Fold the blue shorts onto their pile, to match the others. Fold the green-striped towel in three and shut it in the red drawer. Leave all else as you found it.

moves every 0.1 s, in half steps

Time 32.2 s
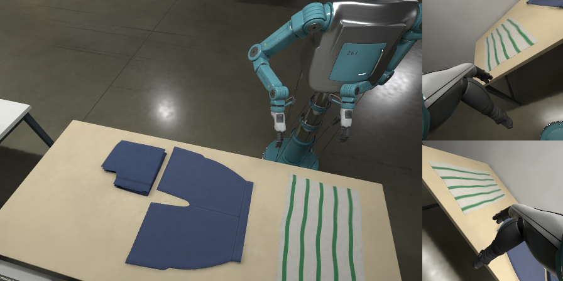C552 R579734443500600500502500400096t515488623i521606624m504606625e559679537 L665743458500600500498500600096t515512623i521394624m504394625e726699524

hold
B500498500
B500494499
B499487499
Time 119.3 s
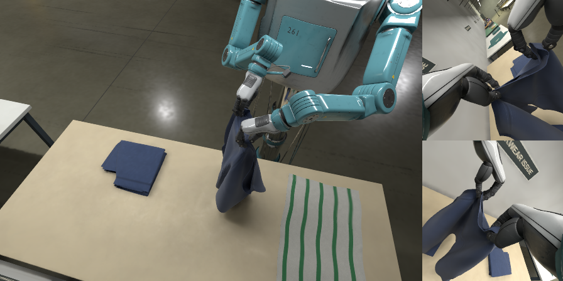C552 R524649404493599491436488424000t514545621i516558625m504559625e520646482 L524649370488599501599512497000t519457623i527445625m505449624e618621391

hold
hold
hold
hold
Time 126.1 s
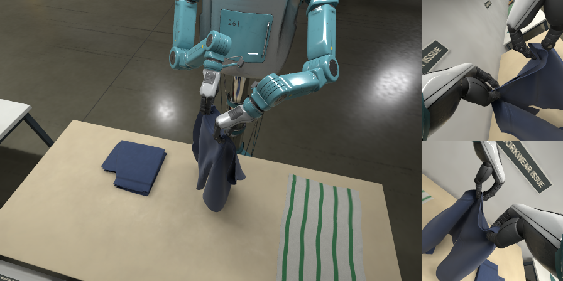C552 R493649406496599488468488406000t515545621i516558625m504559625e463647479 L505650375488599496594513531000t519457623i527445625m505449624e589622426

R492498502497486503500 L509502508499490503500
R492498502496484501500e470500510 L509502510499488503500
R490498501498482501500e461496509 L508502510499488503500
R488498502497480499500e461496509 L510502511499486503500
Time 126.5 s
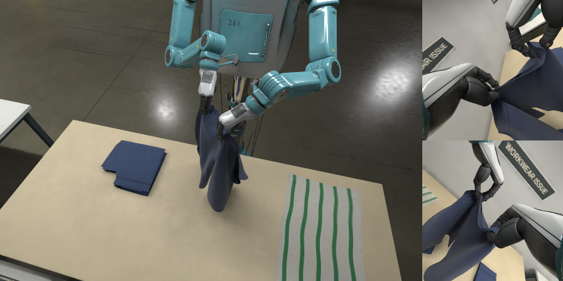C552 R492649406496599486479485403000t515545621i516558625m504558625e457646481 L507650377486599494591515539000t519457623i527445625m505449624e592625428

R488496502496480499500 L511502513499486503500
R490498501496480501500 L511502515499484503500
R490496501496478501500 L511500515499484503500
R487498500497476499500 L512502517499484503500
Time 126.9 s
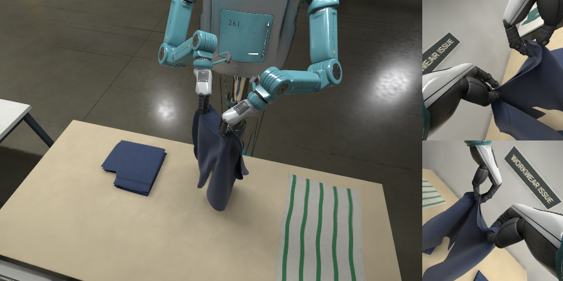C552 R489648406498598483494483402000t515545621i516558625m504558625e451646484 L509651379485598491585517549000t518457623i527445625m505449624e596629431

R487498500496476499500 L510502518499484503500
R489498499496476499500 L508502518497482503500
R489498499496478499500 L510502518497482503500
R489498499496478499500 L510502518497484503500
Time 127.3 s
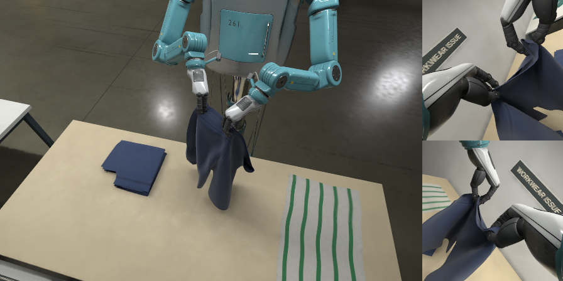C552 R487648406502598480511480403000t515545621i516558625m504558625e444645487 L511651383484598488578520559000t518457623i527445625m505448624e598633435

R491498497496478499500 L508502518499484503500
R491498497497478499500 L506502519499484503500
R491498497497478499500 L506502519497486503500
R492498496497480499500 L506502517496486501500
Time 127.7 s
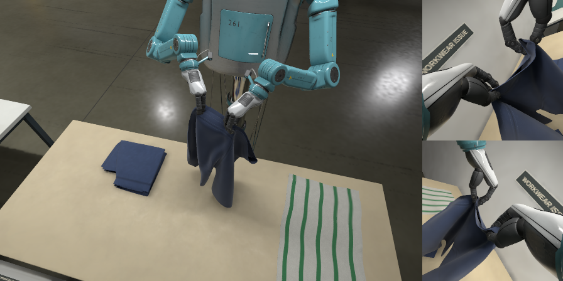C552 R485648405506597478527477406000t515545621i516558625m504558625e438642489 L513652387483597484570523567000t518457623i527445625m505448624e600637439

R493498498497482499500 L506502517498486501500
R495498497497484499500 L505500515499488503500
R495498497497484499500 L504502513499490503500
R495498497497486499500 L504502511498490501500
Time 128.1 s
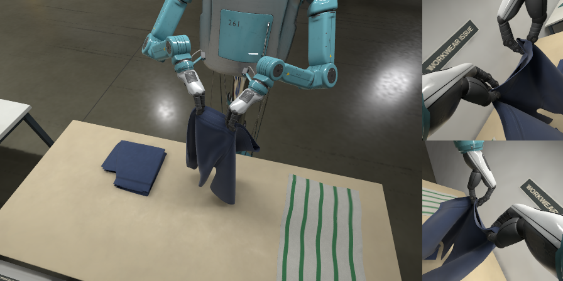C552 R484648405510597477538475411000t515545621i516558625m504558625e434640490 L514652390483597481564525573000t518457623i527445625m505448624e600640442

R495498497497490499500 L501502510498492501500
L500500506
L501500502500498500500
hold
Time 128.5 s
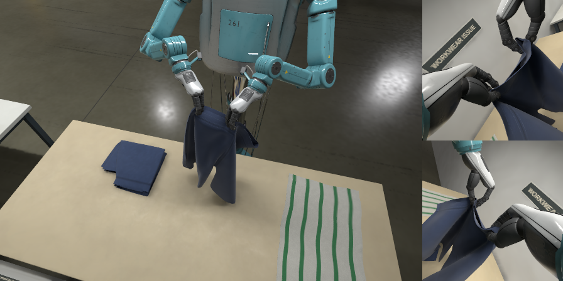C552 R484647404511597477542474413000t515545621i516558625m504558625e433639490 L514652391484597480561526575000t518456623i527445625m505448624e599641444

hold
hold
hold
hold
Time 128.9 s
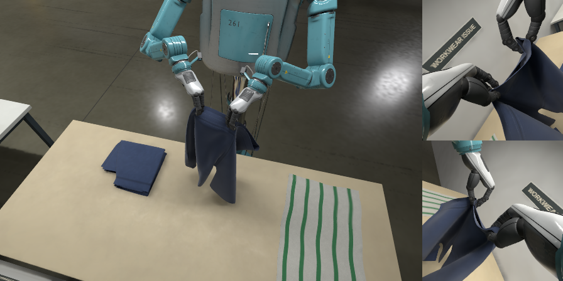C552 R484647404511597477542474413000t515545621i516558625m504558625e433639490 L514652391484597480561526575000t518456623i527445625m505448624e599641444

hold
hold
hold
hold
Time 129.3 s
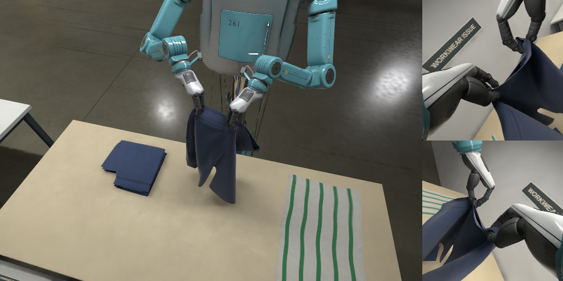C552 R484647404511597477542474413000t515545621i516558625m504558625e433639490 L514652391484597480561526575000t518456623i527445625m505448624e599641444

hold
hold
hold
hold
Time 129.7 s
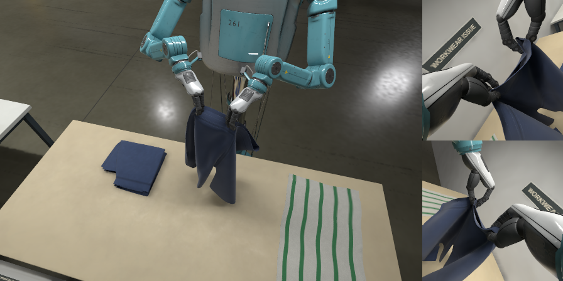C552 R484647404511597477542474413000t515545621i516558625m504558625e433639490 L514652391484597480561526575000t518456623i527445625m505448624e599641444

hold
hold
hold
hold
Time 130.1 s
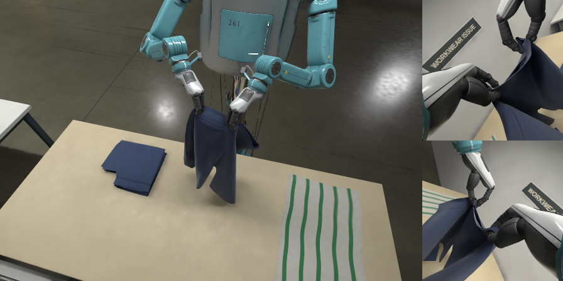C552 R484647404511597477542474413000t515545621i516558625m504558625e433639490 L514652391484597480561526575000t518456623i527445625m505448624e599641444

hold
hold
hold
hold
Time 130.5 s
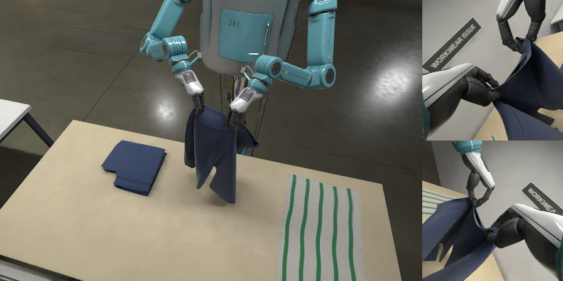C552 R484647404511597477542474413000t515545621i516558625m504558625e433639490 L514652391484597480561526575000t518456623i527445625m505448624e599641444

hold
hold
hold
hold
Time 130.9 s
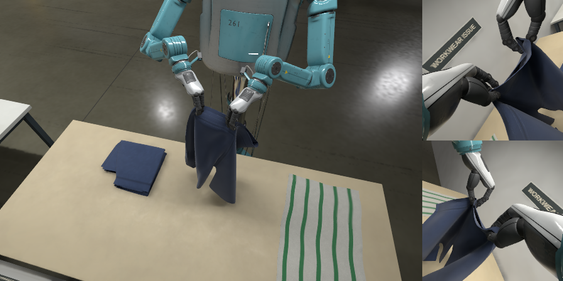C552 R484647404511597477542474413000t515545621i516558625m504558625e433639490 L514652391484597480561526575000t518456623i527445625m505448624e599641444

hold
hold
hold
hold
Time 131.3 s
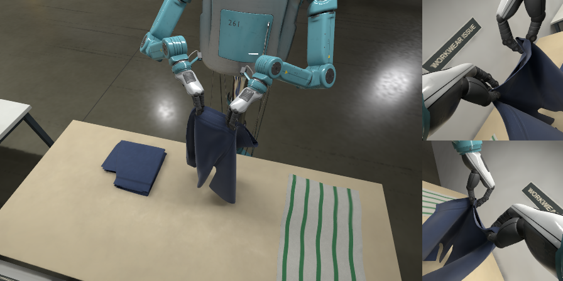C552 R484647404511597477542474413000t515545621i516558625m504558625e433639490 L514652391484597480561526575000t518456623i527445625m505448624e599641444

hold
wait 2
L499508503
L495520504
L491530505
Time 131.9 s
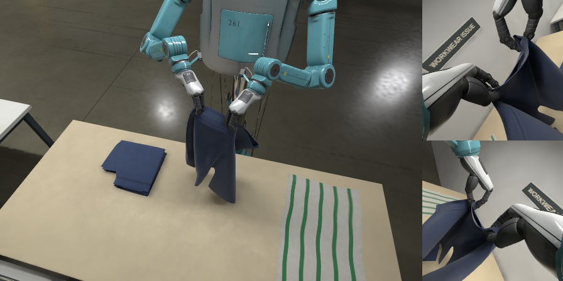C552 R484647404511597477542474413000t515545621i516558625m504558625e433639490 L514654391484597480561526575000t518456623i527445625m505448624e599642445

L489532506
L491534505
L491534505
L494532506
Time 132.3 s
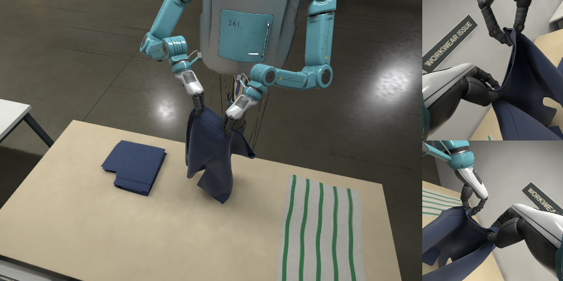C552 R484648404511597477542474413000t515545621i516558625m504558625e433639490 L511662392484597480561526575000t518456623i527445625m505448624e598644447

L495524504m500507496
L497514503t500484492i493513494m500501498
Lt498505500i494497499m499489501
Lt498520502i496486500m500483501
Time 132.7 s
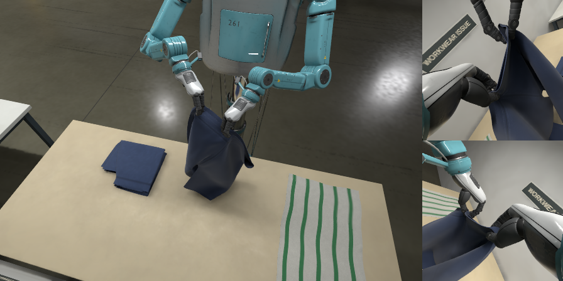C552 R484648404511597477542474413000t515545621i516558625m504558625e433639490 L511665393484597480561526575002t515459623i522443625m504442624e598645449

L502502499t499523502i499484500m500484501
Li499486500m500489501
Lt500507500i499494500
Li499499500m500499500
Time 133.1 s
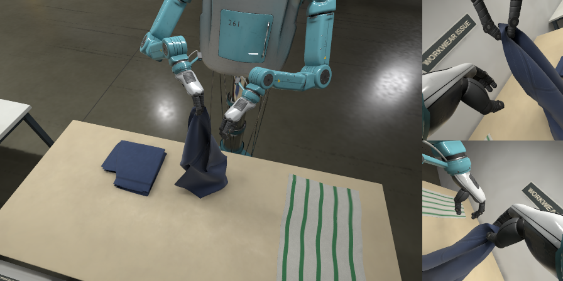C552 R484648404511597477542474413000t515545621i516558625m504558625e433639490 L511665393484597480561526575036t515479624i521427625m504428625e598645449

R500498500500498500500
hold
hold
hold
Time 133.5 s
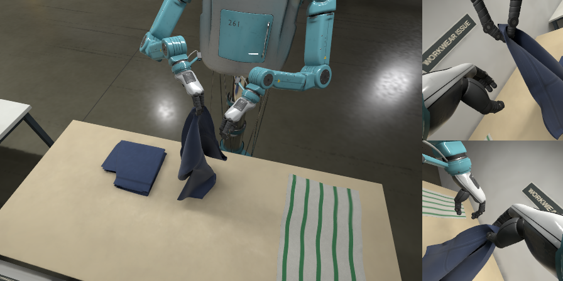C552 R484647404511597477542474413000t515545621i516558625m504558625e432639490 L511665393484597480561526575036t515479624i521428625m504428625e598645449

L502498499501500502500t500501500i500498500m500498500
L519488500507498508500
L540480500514494517500t500503500i500497500m500497500e543494503
L550478498515492520500
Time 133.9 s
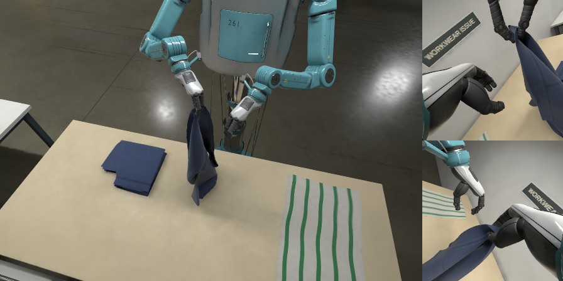C552 R484647404512597477542474413000t515545621i516558625m504558625e432639490 L516662393477596485556526579040t515480624i521425625m504426625e602645449

L550482498516492522500t500503500i500498500m500498500
L550490498518494522500t500503500i500497500m500497500
L548494499518494522500
L548500499516492522500t500503500i500497500m500497500
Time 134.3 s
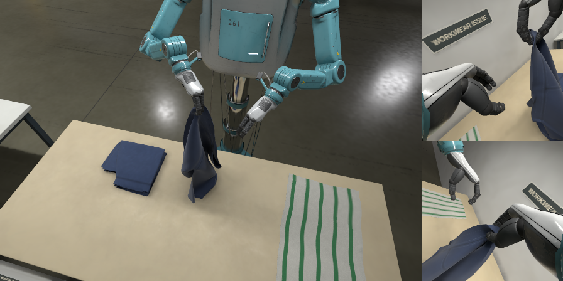C552 R484647404512597477542474413000t515545621i516558625m504558625e432639490 L524660393464593494550524583045t515483624i521423625m504423625e613644453

L550508498516492522500
L550516498517492520500t500504500i500497500m500497500
L550522498517494520500t500502500
L548530499518494522500t500504500i500496500m500496500
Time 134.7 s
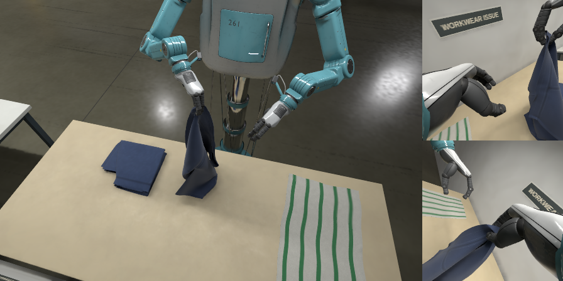C552 R484647404512597477542474413000t515545621i516558625m504558625e432639490 L536663393448586504540521589052t515487624i521419625m504419625e623643459

L548536499516492522500t500502500i500498500m500498500
L549542501515492520500t500504500i500496500m500496500
L549548501516492522500t500502500i500498500m500498500
L548552499518492522500t500504500i500496500m500496500
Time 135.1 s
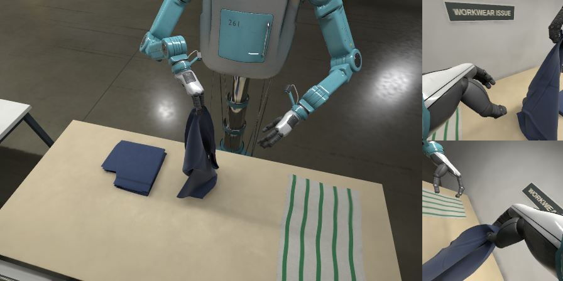C552 R484647404512597477542474413000t515545621i516558625m504558625e432639490 L545672393435575510532516593059t515490624i521416625m504416625e632640465

L546552498515494520500
L529534499510496511500
hold
L501502502
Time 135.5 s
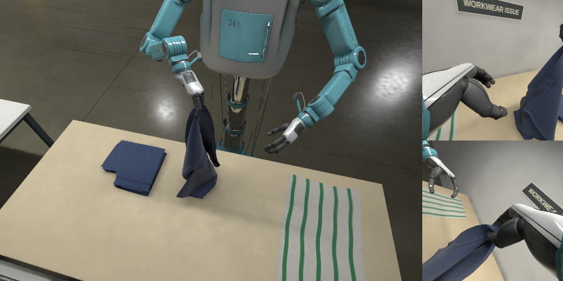C552 R484647404511597477542474413000t515545621i516558625m504558625e432639490 L550678393429570513529512595064t515492624i521413625m504413625e635638466

L501500502500500500500
hold
hold
hold
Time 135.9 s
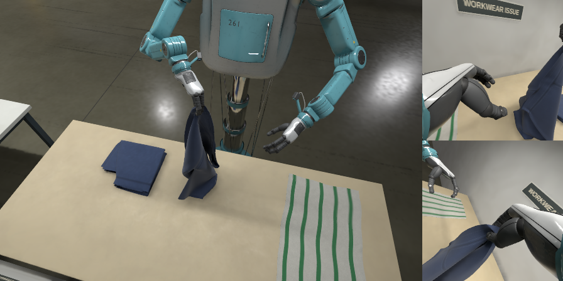C552 R484647404511597477542474413000t515545621i516558625m504558625e432639490 L550678393429570513529512595064t515492624i521413625m504413625e635638467

hold
hold
hold
hold
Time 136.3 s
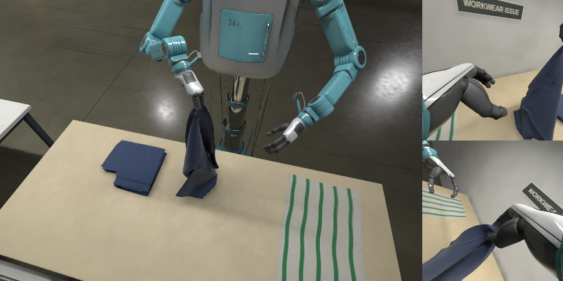C552 R484647404511597477542474413000t515545621i516558625m504558625e432639490 L550678393429570513529512595064t515492624i521413625m504413625e635638467

hold
hold
hold
hold
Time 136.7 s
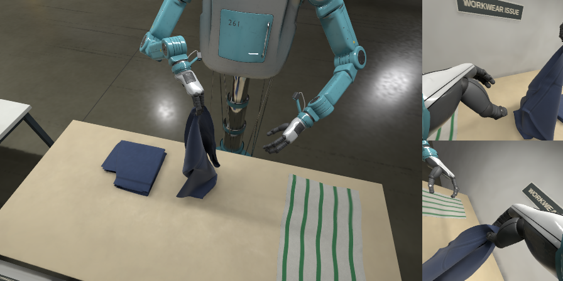C552 R484647404511597477542474413000t515545621i516558625m504558625e432639490 L550678393429570513529512595064t515492624i521413625m504413625e635638467

hold
hold
hold
hold
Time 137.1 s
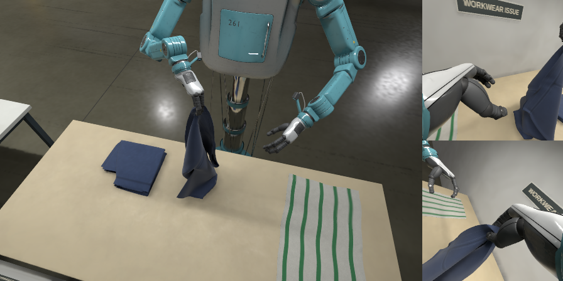C552 R484647404511597477542474413000t515545621i516558625m504558625e432639490 L550678393429570513529512595064t515492624i521413625m504413625e635638467

hold
hold
hold
hold
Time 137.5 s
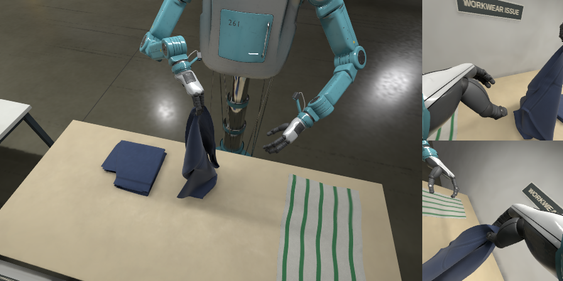C552 R484647404511597477542474413000t515545621i516558625m504558625e432639490 L550678393429570513529512595064t515492624i521413625m504413625e635638467

hold
hold
hold
hold
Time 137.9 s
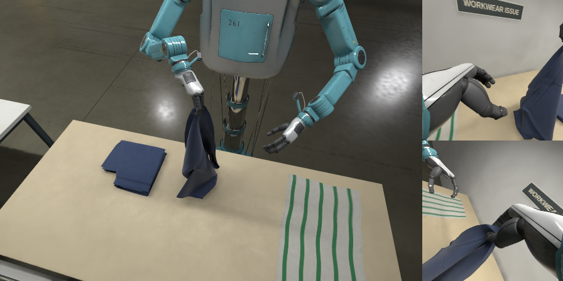C552 R484647404511597477542474413000t515545621i516558625m504558625e432639490 L550678393429570513529512595064t515492624i521413625m504413625e635638467

hold
hold
hold
hold
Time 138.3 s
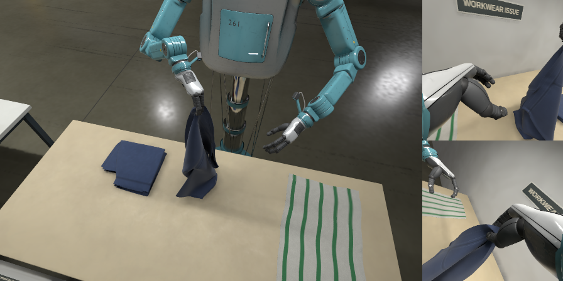C552 R484647404511597477542474413000t515545621i516558625m504558625e432639490 L550678393429570513529512595064t515492624i521413625m504413625e635638467

hold
hold
hold
hold
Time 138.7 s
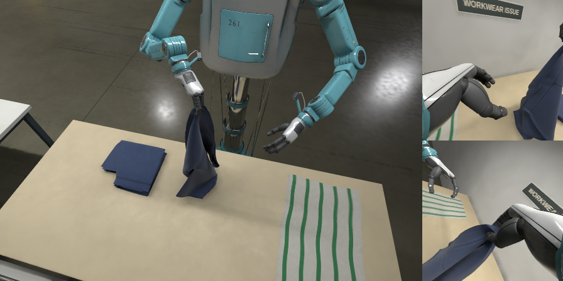C552 R484647404511597477542474413000t515545621i516558625m504558625e432639490 L550678393429570513529512595064t515492624i521413625m504413625e635638467

hold
hold
hold
hold
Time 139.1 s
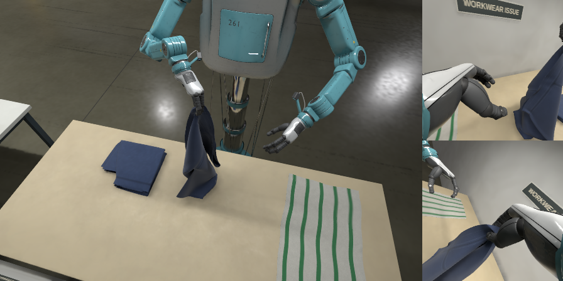C552 R484647404511597477542474413000t515545621i516558625m504558625e432639490 L550678393429570513529512595064t515492624i521413625m504413625e635638467

hold
hold
hold
hold
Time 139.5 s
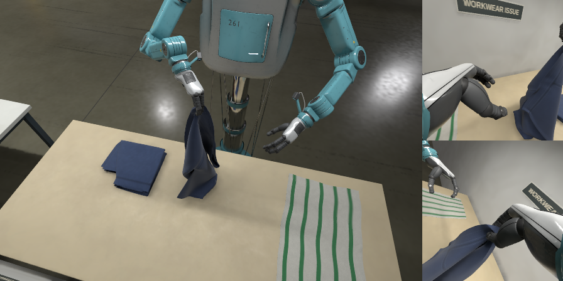C552 R484647404511597477542474413000t515545621i516558625m504558625e432639490 L550678393429570513529512595064t515492624i521413625m504413625e635638467

hold
hold
hold
hold
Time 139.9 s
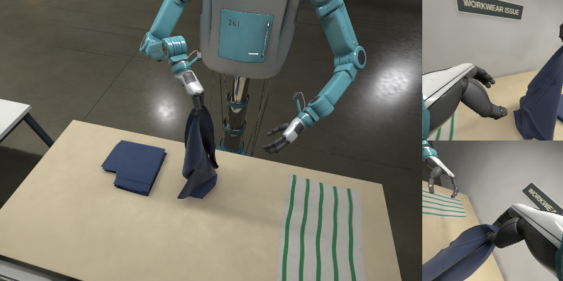C552 R484647404511597477542474413000t515545621i516558625m504558625e432639490 L550678393429570513529512595064t515492624i521413625m504413625e635638467

hold
hold
hold
hold
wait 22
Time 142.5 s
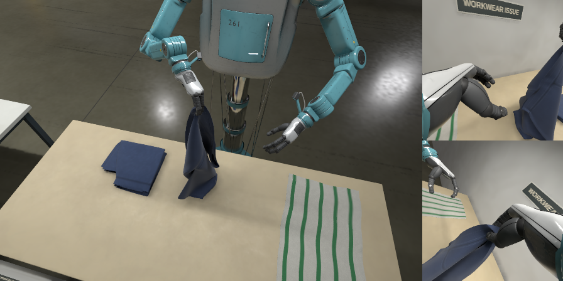C552 R484647404511597477542474413000t515545621i516558625m504558625e432639490 L550678393429570513529512595064t515492624i521413625m504413625e635638467

R501500502500494500500 L494506502501502504500t501498500i500502500m500502500
R500500500500486500500 L488512502504504507500t501496500i500503500m500501500
R497498499500480500500 L482516504508504510500t501491500i500506500m500503500
R497498499500478500500 L480518502508504512500t500499500i500501500m500501500
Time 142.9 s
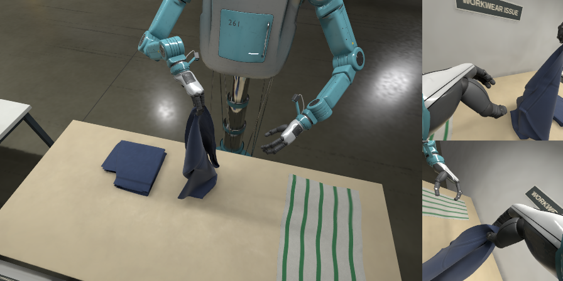C552 R484648404513597478550474417000t515545621i516558625m504558625e431638490 L548680394427566516530510595058t515488624i521417625m504415625e633639466

R498498501500476500500 L478522505511506513500t500502500
R500498500500472500500t503521489 L477524506511508515500
R500498500500470500500 L475524506511508515500
R500500500500468500500 L473526507511508515500
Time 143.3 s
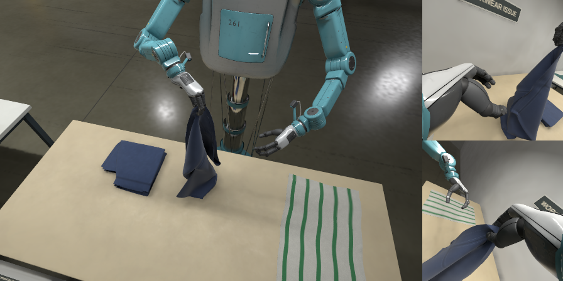C552 R484648404517597481563475427000t516545621i516558625m504558625e428634488 L543684395422558524534507594059t515490624i521416625m504416625e626644465

R497500499500468500500 L472526505511508515500
R497498499500470500500 L473528507512508517500
R500498500499470498500 L475526506512506517500
R502498499499470498500 L475524506511506515500
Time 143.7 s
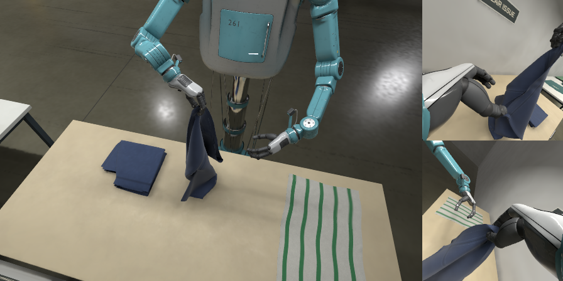C552 R484648404521597485579474445000t516545621i516558625m504557624e427631484 L537689397417544534539503592059t515490624i521416625m504416625e616648464

R500498500500474500500 L477522506511506513500
R499498498500476500500 L478522505510506511500
R499498498500480500500 L482518504508506510500
R500498500500484500500 L484514503505504509500
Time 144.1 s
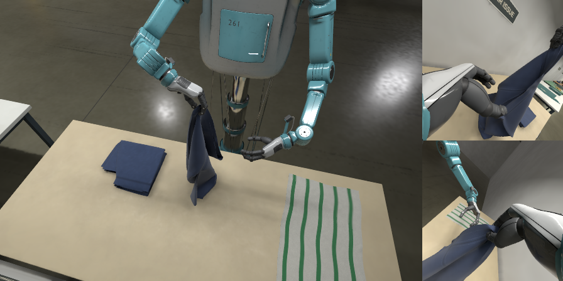C552 R484648404524597489588474460000t516545621i516558625m504557624e428629480 L532693398415533540543500590059t515490624i521416625m504416625e607649460

R500498500500490500500 L490508503
hold
hold
hold
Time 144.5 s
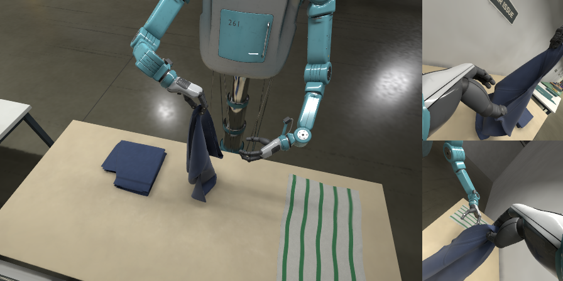C552 R484647404524597490590474464000t516545621i516558625m504557624e428629479 L531694399414531541544501590059t515490624i521416625m504416625e605650460

hold
hold
L500504500
Re495504497 L500510500e492514502
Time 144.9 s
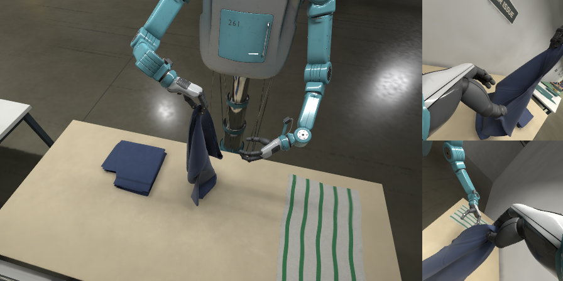C552 R484647404524597490590474464000t516545621i516558625m504557624e428629479 L531695399414531541544500590059t515490624i521416625m504416625e605650460

Re494510494 L500518500e487526506
R500496500e495516491 L500524500e488532508
Re495518491 L500528500e489534506
Re494520489 L500534500e491538505
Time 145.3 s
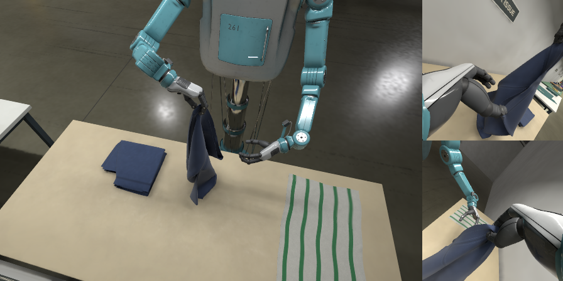C552 R484647404524597490590474464000t516545621i516558625m504557624e427632477 L531699399414531541544500590059t515490624i521416625m504416625e603656461

Re494522489 L500538500e491542505
Re496524487 L500540500e490544503
Re496526487 L500540500e489544504
Re498524486 L500542500e490544503
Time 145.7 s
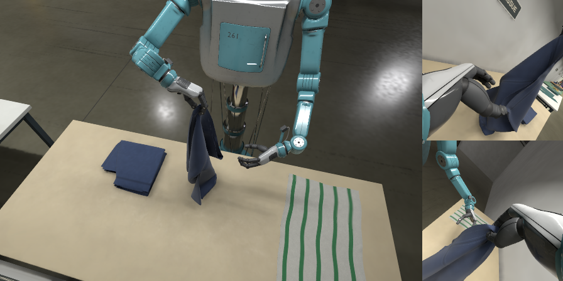C552 R484647404524597490590474464000t516545621i516558625m504557624e426637475 L531708399414531541544500590059t515490624i521416625m504416625e601665462

Re498524486 L500544500e490544501
Re497524484 L500542500e490544503
Re497522484 L500540500e492544502
Re498522486 L500536500e495544504
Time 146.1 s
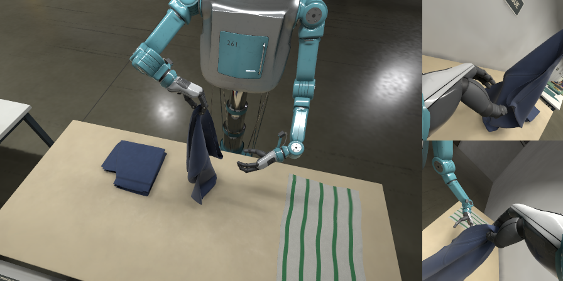C552 R484647404524597490590474464000t516545621i516558625m504557624e426642472 L531716399414531541544500590059t515490624i521416625m504416625e599674462

Re498520486 L500532500e495540504
R500500500e499516490 L500528500e494532502
Re498512492 L500522500e492524502
L501516502e492518502
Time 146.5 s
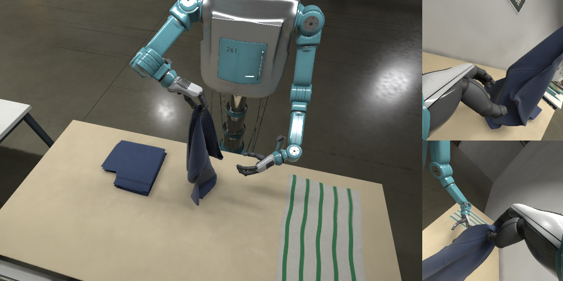C552 R484647404524597490590474464000t516545621i516558625m504557624e425645469 L531723398414531541544500590059t515490624i521416625m504416625e597681463

L501510502e494512502
Le494506500
L500502500
hold
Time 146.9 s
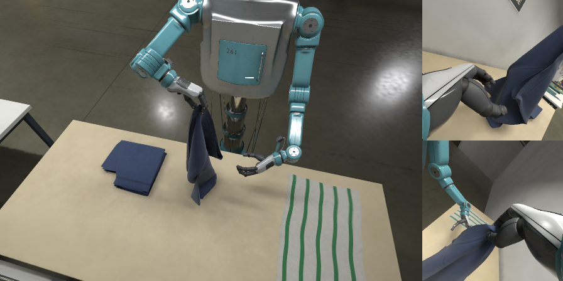C552 R484647404524597490590474464000t516545621i516558625m504557624e425646469 L531724399414531541544500590059t515490624i521416625m504416625e596683464

hold
hold
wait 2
L498500501
L489500504503502501500t500505500i500496500m500496500
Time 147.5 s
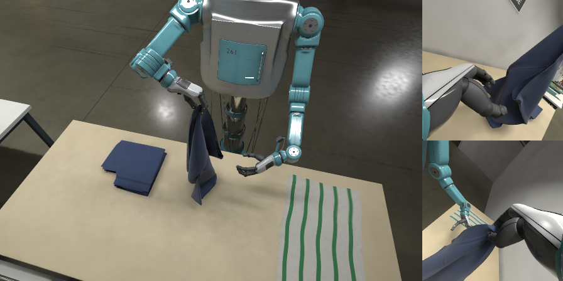C552 R484647404524597490590474464000t516545621i516558625m504557624e425646469 L531724399414531541544500590060t515490624i521416625m504415625e596683464

L475500508
L464500512501502502500
L458500514501502502500
L452498516501502504500i500499500
